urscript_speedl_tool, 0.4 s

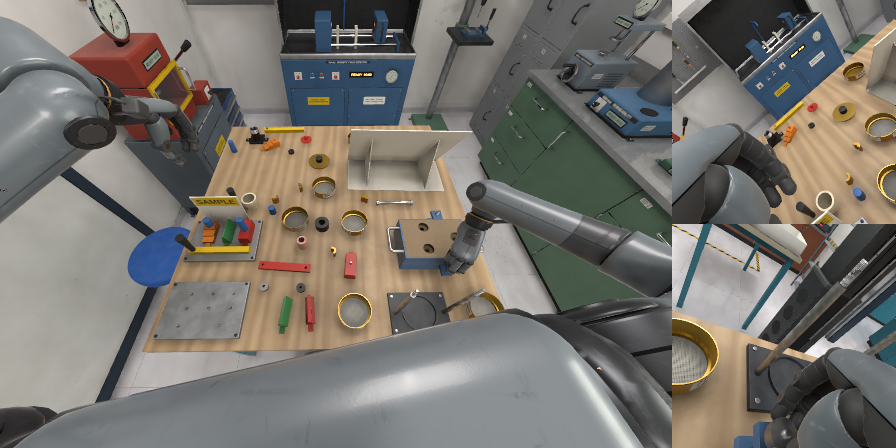R 362 631 274, -1 100 1, -51 0 -86, 22, tips 16 27 123, 25 65 124, 6 66 124, -13 40 65. L -309 303 374, 0 100 1, -6 1 -100, 26, tips 16 -25 124, 25 -68 124, 6 -68 125, -13 -40 67. Base. Head -11 57. Camera 1588, 0 84 55, 100 0 0

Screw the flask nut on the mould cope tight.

speedl(in_tool([-0.001, 0.001, -0.003, -0.01, 0.00, 1.82]), a=5) # right
rq_move(239) # right
set_thumb([0.001, 0.016, -0.004]) # right
set_index([-0.003, -0.009, -0.002]) # right
set_middle([0.000, -0.010, -0.002]) # right
set_ring([0.000, 0.000, -0.006]) # right
speedl(in_tool([0.000, 0.000, 0.000, 0.00, 0.00, 0.00]), a=5) # left
rq_move(185) # left
set_thumb([0.000, 0.000, 0.000]) # left
set_index([0.000, 0.000, 0.000]) # left
set_middle([0.000, 0.000, 0.000]) # left
set_ring([0.000, 0.000, 0.000]) # left
set_base([0.000, 0.000, 0.000])
set_head([0.00, 0.00])
